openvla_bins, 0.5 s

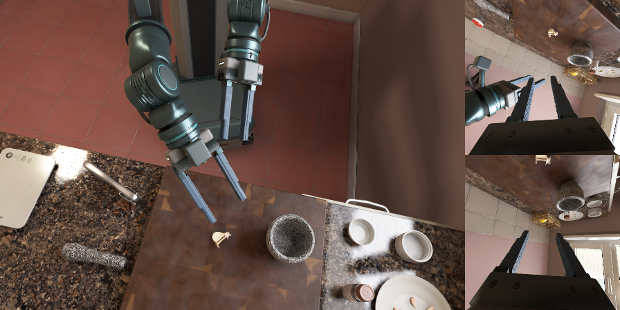R -14 90 535, 48 83 28, 78 -55 30, 57. L 3 -42 580, -10 99 10, 87 3 50, 34. Camera 796, 6 -41 -91

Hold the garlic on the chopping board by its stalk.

125 145 164 128 128 128 182 125 145 164 128 128 128 107
